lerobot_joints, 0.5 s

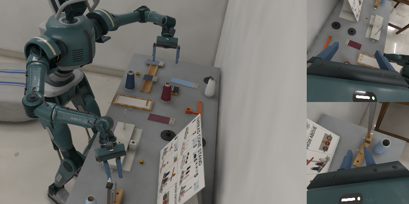R joints 78 52 -77 72 49 -68 -121, 650 -457 173, 53 -35 -78, -55 -84 0, 34. L joints 67 79 -52 114 -67 64 -29, 449 253 295, 36 -63 -69, -87 -49 0, 110. Torso joints 398. Base. Camera 1197 -1261 1283, -37 71 -60, 85 52 9
{"right_j1.pos": 77.5, "right_j2.pos": 52.5, "right_j3.pos": -77.0, "right_j4.pos": 72.2, "right_j5.pos": 49.4, "right_j6.pos": -67.8, "right_j7.pos": -121.4, "right_grip.pos": 31, "left_j1.pos": 67.4, "left_j2.pos": 78.7, "left_j3.pos": -52.3, "left_j4.pos": 114.0, "left_j5.pos": -66.7, "left_j6.pos": 64.1, "left_j7.pos": -28.6, "left_grip.pos": 100, "t1.pos": 398.5, "forward.pos": 0.0, "left.pos": 0.0, "turn_left.pos": 0.0}

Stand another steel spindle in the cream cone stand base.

{"right_j1.pos": 74.2, "right_j2.pos": 49.5, "right_j3.pos": -77.4, "right_j4.pos": 65.6, "right_j5.pos": 48.2, "right_j6.pos": -62.1, "right_j7.pos": -122.0, "right_grip.pos": 31, "left_j1.pos": 67.4, "left_j2.pos": 78.8, "left_j3.pos": -52.3, "left_j4.pos": 114.0, "left_j5.pos": -66.7, "left_j6.pos": 64.1, "left_j7.pos": -28.6, "left_grip.pos": 100, "t1.pos": 398.5, "forward.pos": 0.1, "left.pos": 0.0, "turn_left.pos": 0.0}
